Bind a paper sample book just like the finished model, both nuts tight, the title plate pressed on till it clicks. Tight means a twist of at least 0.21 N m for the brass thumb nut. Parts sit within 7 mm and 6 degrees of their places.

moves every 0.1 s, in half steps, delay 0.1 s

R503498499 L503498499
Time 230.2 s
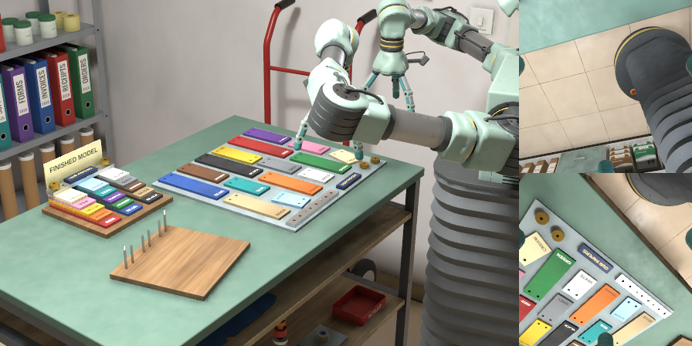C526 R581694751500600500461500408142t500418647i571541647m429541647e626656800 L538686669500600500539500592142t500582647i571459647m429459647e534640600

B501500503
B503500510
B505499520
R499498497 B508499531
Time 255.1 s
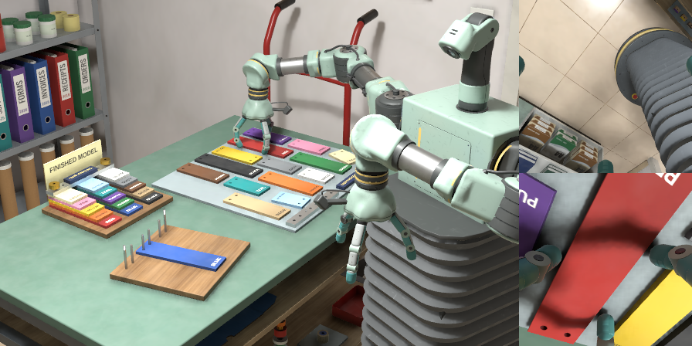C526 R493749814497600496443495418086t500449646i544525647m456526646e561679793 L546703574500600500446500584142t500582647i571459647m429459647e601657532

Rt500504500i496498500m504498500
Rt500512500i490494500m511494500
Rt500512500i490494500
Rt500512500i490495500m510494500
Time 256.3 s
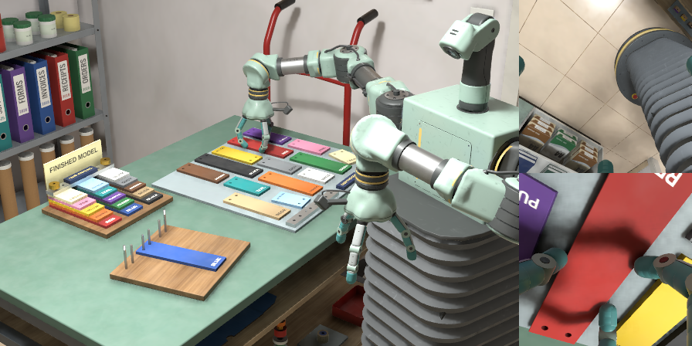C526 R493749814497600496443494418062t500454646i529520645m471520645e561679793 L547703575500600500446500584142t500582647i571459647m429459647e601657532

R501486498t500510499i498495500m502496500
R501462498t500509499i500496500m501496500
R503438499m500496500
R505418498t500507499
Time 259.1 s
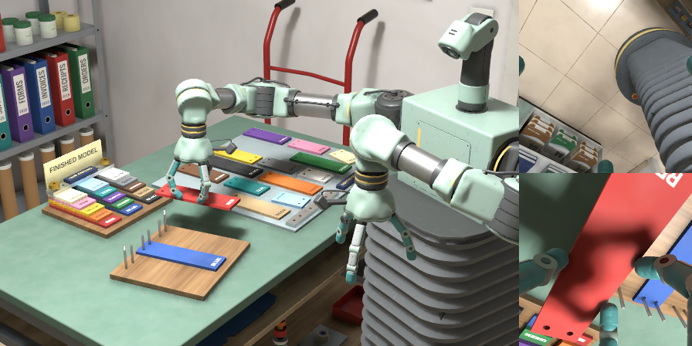C526 R453726681497600492457492410061t500455646i529521645m471521646e495687740 L546703574500600500446500584142t500582647i571459647m429459647e601657532

R460496348499496502500
R460496348499494502500
R459494350
R462496354499494502500e487474336
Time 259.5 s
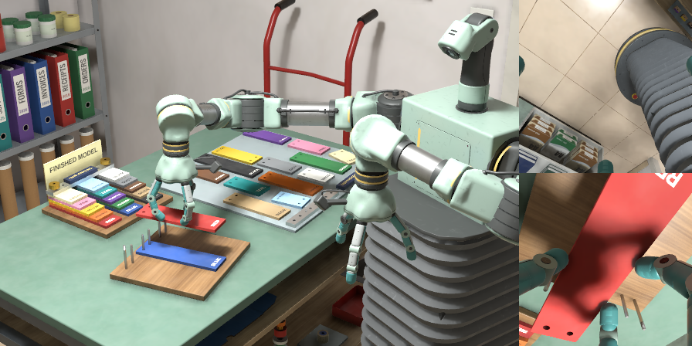C526 R446726654497600492459491409061t500455646i529521646m471521646e488686713 L546703574500600500446500584142t500582647i571459647m429459647e601657532

R465498366e499470343
R476510403498496504500e505484385
R487520444e507500431
R496524483
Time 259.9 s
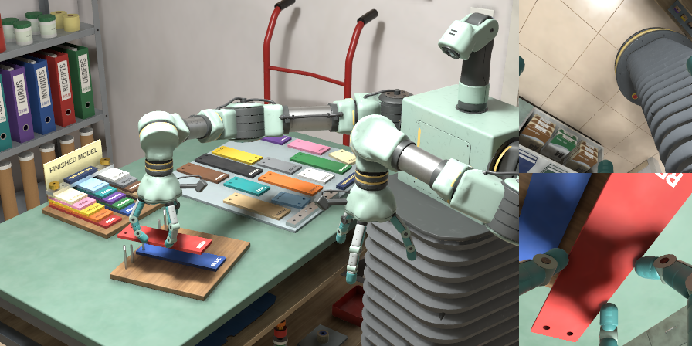C526 R440728634496600492461491408061t500455646i529521646m471521646e488682692 L547703574500600500446500584142t500582647i571459647m429459647e601657532

R498512499497500501500
hold
hold
hold
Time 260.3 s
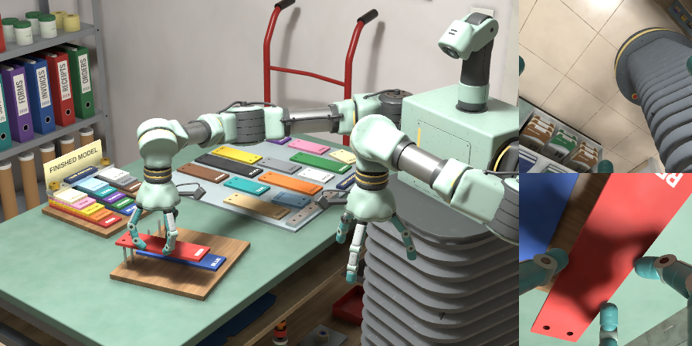C526 R440730634496600491461490408061t500455646i529521646m471521646e488683692 L546703574500600500446500584142t500582647i571459647m429459647e601657532

R506500502
R506502502501500503500
R506504502
R504504502
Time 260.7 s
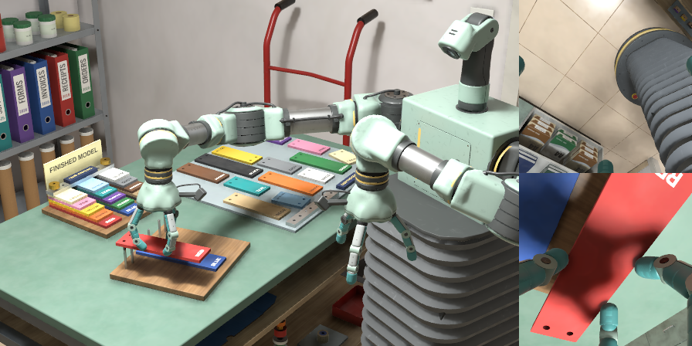C526 R440730634495599491462490408061t500455646i529521646m471521646e488684693 L547703574500600500446500584142t500582647i571459647m429459647e601657532

R504504502
R504504502
hold
hold
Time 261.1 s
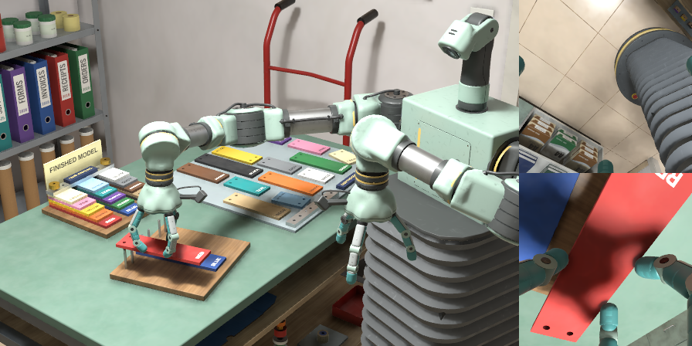C526 R440732634495600491461490408061t500455646i529521646m471521646e488685693 L547703574500600500446500584142t500582647i571459647m429459647e601657532

hold
R502502501
R502506501
R502510501
R504510502
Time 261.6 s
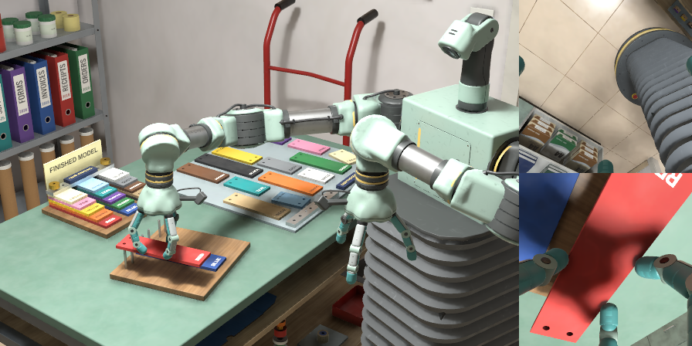C526 R440733634495600491462490408061t500455646i529521646m471521646e488685693 L547703574500600500446500584142t500582647i571459647m429459647e601657532

R504508502
R504506502
R502502501
hold
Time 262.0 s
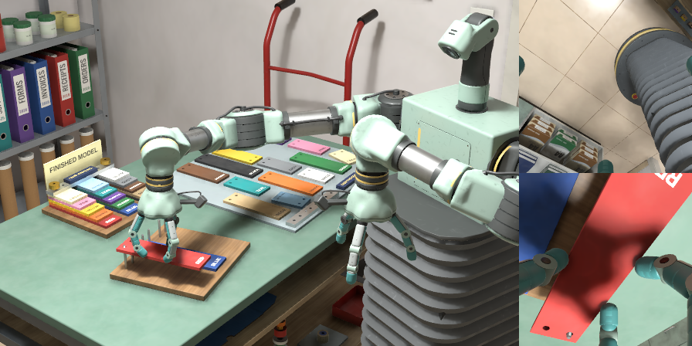C526 R440735634495600491461490408061t500455646i529521646m471521646e488687693 L547703574500600500446500584142t500582647i571459647m429459647e601657532

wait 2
R504498502500502500500
R504500502
R504516502
R504534502
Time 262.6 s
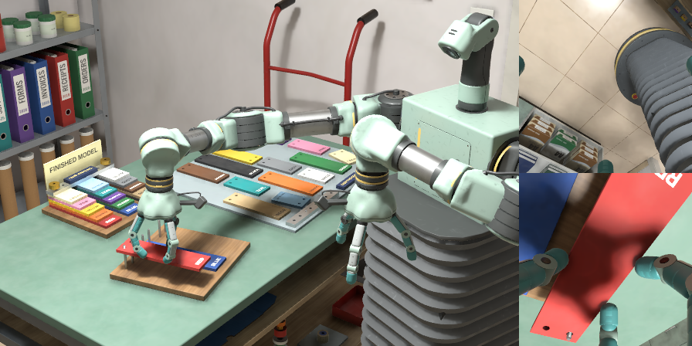C526 R440735634495600491461490409061t500455646i529521646m471521646e488687693 L547703574500600500446500584142t500582647i571459647m429459647e601657532

R504552502
R504554502
R504540502
R502522501m499497500
